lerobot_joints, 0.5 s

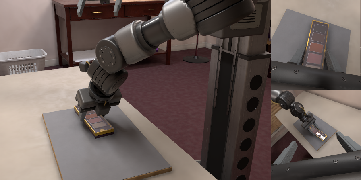R joints 94 37 -73 143 -66 -21 -39, 442 -57 306, 42 65 -63, 81 -58 -5, 110. L joints 86 36 -118 98 -26 10 -115, 526 119 39, 3 -62 -78, -100 -5 1, 53. Torso joints 695. Camera 741 890 427, -39 -85 -37, -91 41 1
{"right_j1.pos": 94.1, "right_j2.pos": 37.2, "right_j3.pos": -72.6, "right_j4.pos": 143.0, "right_j5.pos": -65.6, "right_j6.pos": -20.8, "right_j7.pos": -39.4, "right_grip.pos": 100, "left_j1.pos": 85.9, "left_j2.pos": 35.7, "left_j3.pos": -117.7, "left_j4.pos": 97.5, "left_j5.pos": -26.2, "left_j6.pos": 10.2, "left_j7.pos": -115.0, "left_grip.pos": 48, "t1.pos": 694.7}

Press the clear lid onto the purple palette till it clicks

{"right_j1.pos": 93.8, "right_j2.pos": 37.3, "right_j3.pos": -72.6, "right_j4.pos": 142.6, "right_j5.pos": -65.4, "right_j6.pos": -20.7, "right_j7.pos": -40.0, "right_grip.pos": 100, "left_j1.pos": 84.7, "left_j2.pos": 35.2, "left_j3.pos": -117.8, "left_j4.pos": 96.2, "left_j5.pos": -25.6, "left_j6.pos": 10.2, "left_j7.pos": -115.7, "left_grip.pos": 36, "t1.pos": 694.5}
